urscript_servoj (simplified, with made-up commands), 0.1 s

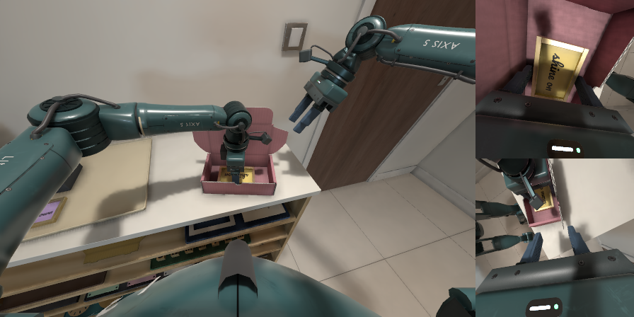R joints 115 44 -109 85 -50 75 -51, 510 -161 196, -1 46 -89, 100 -5 -4, 50. L joints 91 13 -99 85 -89 82 -20, 471 4 27, 2 0 -100, -100 4 -2, 85. Torso joints 349. Base. Head 0 43. Camera 112 0 432, 73 0 -68, 0 -100 0
right: servoj([2.0136, 0.7633, -1.8952, 1.4918, -0.8724, 1.3059, -0.8856])
right: rq_move(139)
left: servoj([1.5914, 0.2291, -1.7203, 1.4912, -1.5604, 1.4231, -0.3523])
left: rq_move(58)
set_torso([0.349])
set_base([0.000, 0.000, 0.0000])
set_head([0.0003, 0.7512])

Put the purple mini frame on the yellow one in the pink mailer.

left: servoj([1.5983, 0.2308, -1.7158, 1.4944, -1.5553, 1.4288, -0.3512])
set_head([0.0025, 0.7511])
